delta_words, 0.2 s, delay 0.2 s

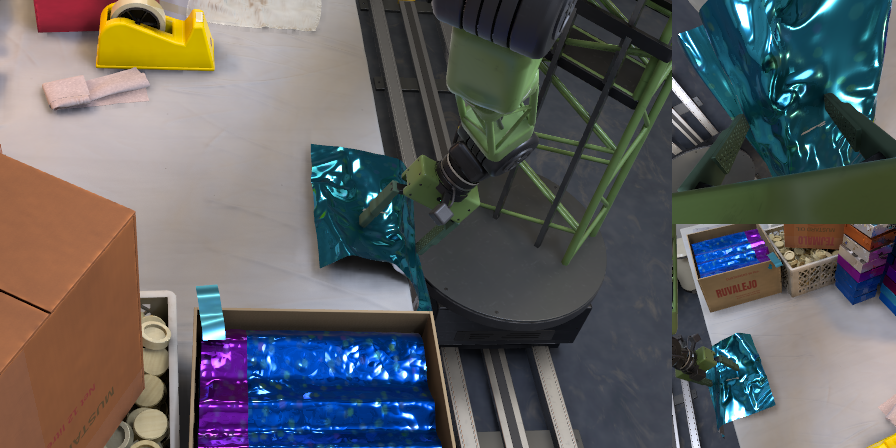R 231 1079 965, -47 88 -4, -88 -47 1, 103. Base. Camera 1821, 9 74 67, 99 -13 0

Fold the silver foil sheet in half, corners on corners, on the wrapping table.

R left 1 down 3 B500500500
